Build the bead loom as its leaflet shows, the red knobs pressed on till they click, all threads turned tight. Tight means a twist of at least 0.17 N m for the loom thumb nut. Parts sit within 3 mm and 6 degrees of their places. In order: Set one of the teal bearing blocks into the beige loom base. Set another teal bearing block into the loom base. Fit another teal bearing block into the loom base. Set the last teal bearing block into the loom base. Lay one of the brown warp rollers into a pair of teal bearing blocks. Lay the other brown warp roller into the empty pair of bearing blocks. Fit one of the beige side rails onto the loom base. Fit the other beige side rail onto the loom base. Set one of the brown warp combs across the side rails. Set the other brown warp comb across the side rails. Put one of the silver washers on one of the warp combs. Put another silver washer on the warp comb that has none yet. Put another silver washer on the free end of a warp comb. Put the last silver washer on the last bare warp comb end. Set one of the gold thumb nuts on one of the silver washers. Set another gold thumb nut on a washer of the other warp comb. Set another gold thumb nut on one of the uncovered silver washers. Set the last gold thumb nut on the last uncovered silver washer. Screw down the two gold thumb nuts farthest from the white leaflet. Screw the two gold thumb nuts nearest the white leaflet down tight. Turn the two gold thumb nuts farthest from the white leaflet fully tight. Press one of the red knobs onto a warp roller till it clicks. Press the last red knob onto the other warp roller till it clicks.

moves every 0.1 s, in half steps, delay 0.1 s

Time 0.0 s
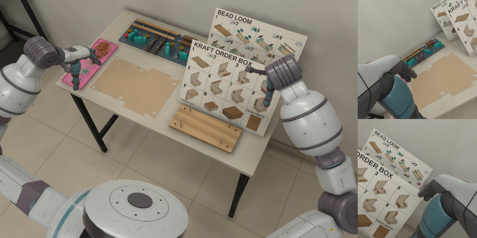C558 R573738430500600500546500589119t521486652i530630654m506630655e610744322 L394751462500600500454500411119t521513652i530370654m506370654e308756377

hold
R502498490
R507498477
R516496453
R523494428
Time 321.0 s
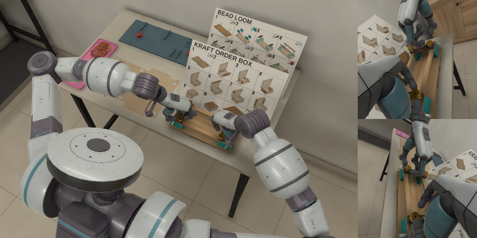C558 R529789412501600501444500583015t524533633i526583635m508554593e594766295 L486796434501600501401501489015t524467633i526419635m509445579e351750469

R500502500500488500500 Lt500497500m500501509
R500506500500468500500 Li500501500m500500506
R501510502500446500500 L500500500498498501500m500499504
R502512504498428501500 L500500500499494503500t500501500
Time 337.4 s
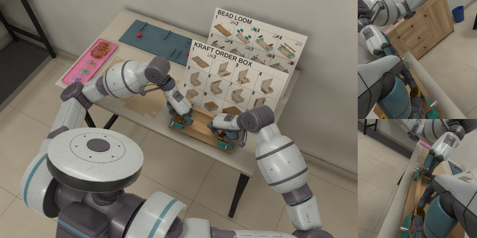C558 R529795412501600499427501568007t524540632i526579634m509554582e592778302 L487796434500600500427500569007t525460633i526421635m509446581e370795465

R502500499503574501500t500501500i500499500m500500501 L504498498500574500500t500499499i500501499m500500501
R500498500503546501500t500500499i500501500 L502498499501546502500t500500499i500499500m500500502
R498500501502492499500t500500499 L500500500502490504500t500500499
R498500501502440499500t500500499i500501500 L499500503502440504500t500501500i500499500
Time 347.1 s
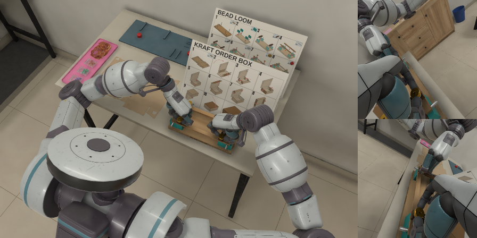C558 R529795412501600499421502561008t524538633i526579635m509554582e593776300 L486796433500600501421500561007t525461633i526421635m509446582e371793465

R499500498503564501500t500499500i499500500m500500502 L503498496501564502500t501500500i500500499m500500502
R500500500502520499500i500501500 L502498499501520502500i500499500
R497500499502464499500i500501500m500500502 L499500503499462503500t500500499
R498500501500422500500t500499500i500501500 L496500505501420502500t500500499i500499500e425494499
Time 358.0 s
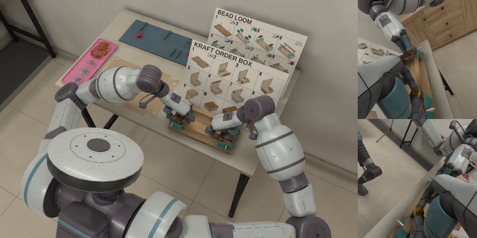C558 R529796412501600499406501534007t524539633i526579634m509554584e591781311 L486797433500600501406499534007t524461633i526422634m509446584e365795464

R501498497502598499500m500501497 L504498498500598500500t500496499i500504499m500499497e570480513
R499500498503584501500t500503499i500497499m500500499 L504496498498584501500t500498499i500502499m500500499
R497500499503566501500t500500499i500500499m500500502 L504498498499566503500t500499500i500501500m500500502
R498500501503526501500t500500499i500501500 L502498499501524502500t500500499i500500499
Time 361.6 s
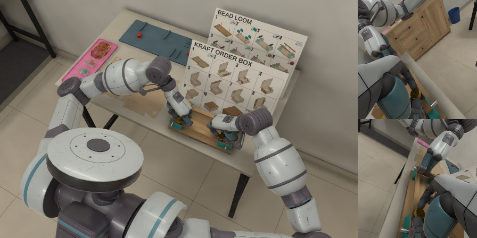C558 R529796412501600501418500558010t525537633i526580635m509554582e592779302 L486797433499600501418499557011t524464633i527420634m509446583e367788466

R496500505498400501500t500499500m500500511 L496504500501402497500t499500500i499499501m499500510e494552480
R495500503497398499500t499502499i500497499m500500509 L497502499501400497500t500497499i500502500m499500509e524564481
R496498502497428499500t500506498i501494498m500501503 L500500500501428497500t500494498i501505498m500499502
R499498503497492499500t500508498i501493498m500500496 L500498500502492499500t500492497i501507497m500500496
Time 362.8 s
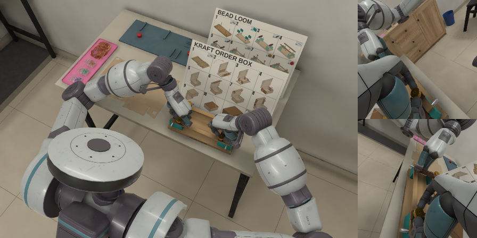C558 R529795412501600499433502575008t523538633i526578635m509554580e592777299 L486797433501600501434500575007t524461632i526421635m509446581e374795465

R499500498502542499500t500499500i500501500 L500498500501540502500t500501500i500500499m499500502e539488504
R500500500502486499500 L499500503501486502500i500499499m500500502
R498500501502436499500t500499500i500501500 L497500504501436502500t500501499i500499499
R499500503501410502500t500499500i500501500 L495500503498408501500
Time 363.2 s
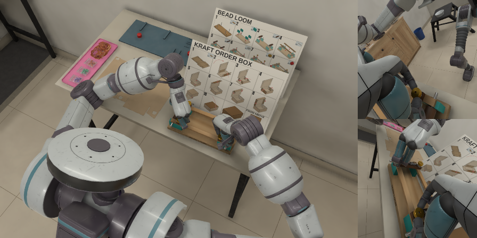C558 R529795412501600499456501590010t523536633i526579635m509554582e593775295 L487797433501600501456500590009t524462633i526420635m508446582e381793466

R499500503501402502500t500499500i500501500 L495500503500400500500
R499500503500398500500i500501500 L496502502499398498500
R497500504500396500500 L498502501501398497500e460526485
R495500503497396499500t501501500m500500511 L497500499501396497500t500499501m500500510e494548480
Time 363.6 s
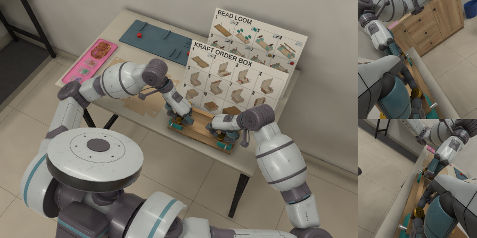C558 R529796412501600502410500544012t523535633i526581635m509554582e591781307 L486797434499600501410498544010t524463632i526419634m509446583e366793465

R495500503497396499500t501503499i500497499m500500509 L499502498501394497500t500496500i500503500m500500508
R498498501497428499500t501506498i501494498m500501503e484504585 L500498500501426497500t501493498i501506498m500499501
R500498500497492499500t500499500i500498500m500501502 L502496499501492497500t501492497i501506498m500500496
R504498498496552497500t500501500e516478444 L503498496502552499500t502492497i501505498m500500496e480478506
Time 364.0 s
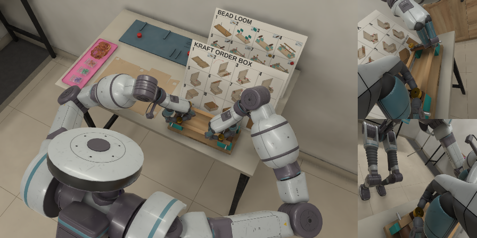C558 R528796413499600502402499480009t524537633i526579634m509554590e588786327 L485797434499600500402499480008t523462633i526422634m509446590e366799462

R504498495499586498500t501504499i501497499m500500499 L503498496502586499500m500500496e465440519
R504500495500600500500t501508497i501494497m500500496 L504496498500598500500t501493498i501505498m500500496e486440521
R503500496500604500500 L503496501499602498500i501506498m500500496
R503500496503604501500t501507498i501494498m500500496 L504498500497602499500i501506498m500500496
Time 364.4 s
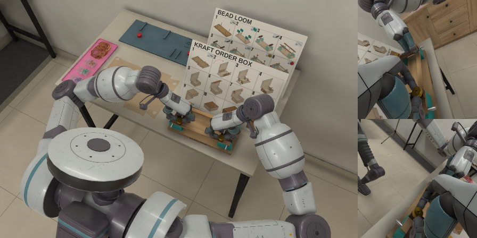C558 R529796412501600500404501529008t524538633i527578634m509555589e591781312 L486797434499600501404499529005t525459632i526421634m509446584e362790465

R501498497503598501500m500500496 L504498500499598498500t500496499i501505499m500499497
R499498498503590501500t501504499i500497500m500500498 L504498498500588500500t500498499i501503499
R497500499503574501500t501501499i500499499m500500502 L501498497501572502500t500500499i500501499m500500501
R497498499504552500500t500500499i500501499m500500503 L499498498501552502500t500501500i500500499m500501502e550490505
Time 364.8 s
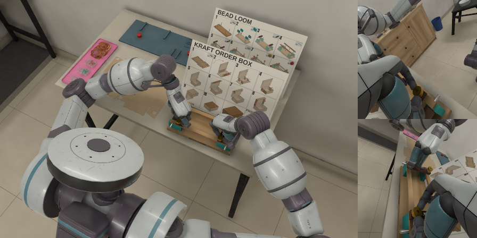C558 R529796412501600499438502579007t523539633i527576634m509555585e593775296 L487797433501600501439500579005t525459632i526421635m509445580e375791466

R497498499502516499500t501500500i500502500 L500500500501516502500t500501500i500500499
R498500501502488499500t501499499 L498500501501486502500i500500499
R498500501500474500500i500502500 L499500503500472500500t499501500i500499500
R498500501500470500500 L499500503500470500500i500499500
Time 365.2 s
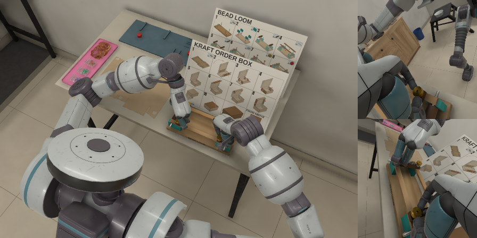C558 R529795412501600500461501592009t523537633i527578634m509555588e593774294 L487797433500600501461499592007t525461632i526420635m509446581e380790467

R498498501500470500500e501500511 L500500500498470501500
R501500502500464500500 L498502501500464500500t500502500m500500504
R501500502500442500500t500500501 L496502502500442500500t500502500m500500505
R498502501500418500500i499501501m500500502e494542569 L496502502500418500500t500502500
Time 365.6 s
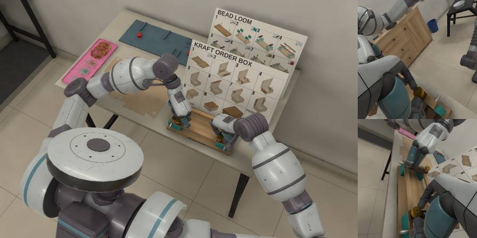C558 R529795412501600500443500582011t524536632i527579633m509555588e593775296 L487796433500600500443499582009t525462633i526419634m509446582e374790466

R497500504500404500500 L495500503499402498500m500500503
R497500504498398501500 L496500500501398497500e451516488
R496498502497396499500 L497500499501398497500e486542482
R496500500497396499500 L499500498501396497500m500500501
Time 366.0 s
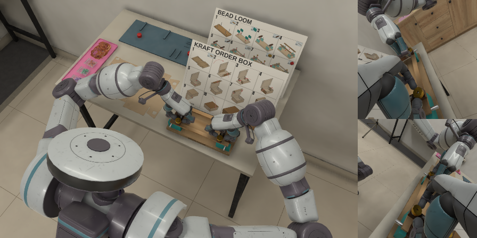C558 R528795412500600502404500529012t523536633i526581635m509555590e591783312 L485797434499600500404499528011t524464632i526419634m509446588e362790465

R497502499497410499500 L501500497501410497500
R500500500499448498500i500498499 L501498497502448499500
Lt501500500
Lt501499500
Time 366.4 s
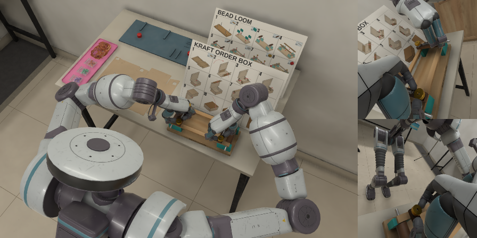C558 R528796413499600502404499471012t524536633i526581635m509555590e587787330 L485797434500600499404500471012t524465633i526419634m509446588e365795464

hold
hold
R499500494t500499500e506488490 L499500489t502500500i500499500
R497500486i500500499e509480484 L495502482
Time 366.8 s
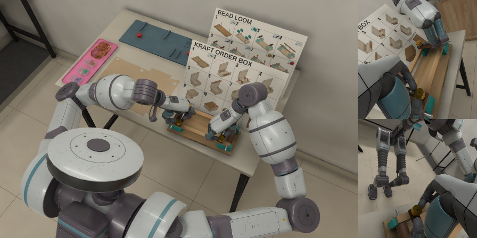C558 R528796412500600501405500470012t524535633i526581634m509555590e587787331 L485797433500600500405500470012t524465633i526419634m509446588e365794464

Re507484487 L496500484t501500500
hold
Ri500501501m500500501 Lt499500500m500500502
Lt499501500m500500503
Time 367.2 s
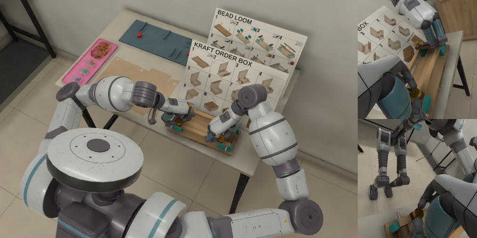C558 R527795410500600501405500470013t524534633i526580633m509555590e588784328 L485796431500600500405500470013t525465633i526418635m509446588e366794464

R500496500i500501501m500500502 L500498500m500500503
R499482498 L500484500i500499501
R500468500t500499500i499501500m500500502 L500468500m500500502
R500458500e506466508 L500458500
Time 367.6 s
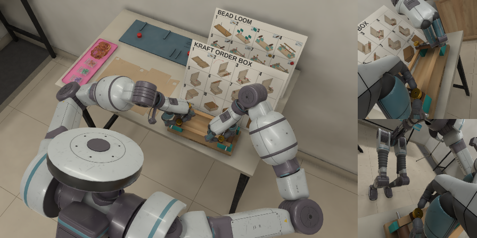C558 R527794411500600501405500470013t524534633i526581635m509555592e588783329 L485796431500600500405500470014t524466633i526418635m509446592e366794464

R500460500e511452503 L500458500
R500474500e509464500 L500472500
hold
R500500500
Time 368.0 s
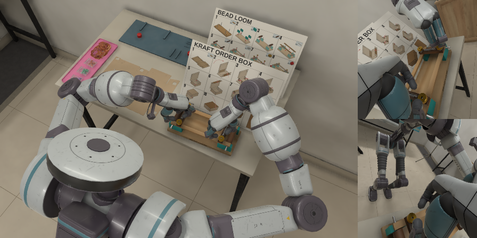C558 R527787411500600501404501470015t524534633i526582635m509555593e590776330 L485788431500600500405500470014t524466633i526417635m509446593e369790466

hold
hold
Le488480504
Le476454510
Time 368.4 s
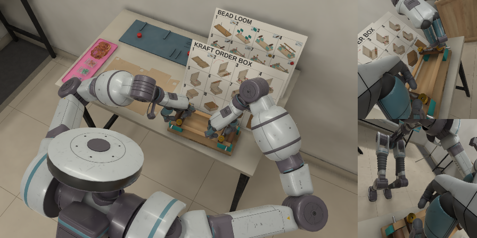C558 R527787411500600501404500470015t524534633i526582635m509555593e590776329 L485788431500600500405500470014t524466633i526417635m509446593e369790466

Le469438514
Le468436512
Le467436511
Le472436508
